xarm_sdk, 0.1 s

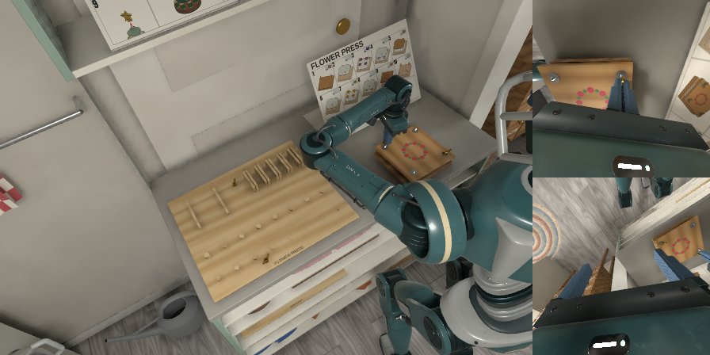R 286 -205 322, 0 0 -100, 0 100 0, 110. L 452 125 88, 0 -1 -100, 99 10 0, 2. Base. Camera -301 538 980, 62 0 -79, -15 -98 -12
right.set_servo_cartesian([286.4, -205.0, 321.5, 180.0, 0.0, 180.0])
right.set_gripper_position(850)
left.set_servo_cartesian([452.0, 124.6, 88.3, -179.8, 0.6, 95.9])
left.set_gripper_position(17)
base.move(0.0, 0.0, 0.0)

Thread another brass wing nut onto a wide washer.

right.set_servo_cartesian([286.4, -205.3, 321.5, 180.0, 0.0, 180.0])
left.set_servo_cartesian([451.5, 129.9, 86.3, -179.8, 0.5, 95.9])
left.set_gripper_position(2)
base.move(-0.1, 0.1, 0.0)
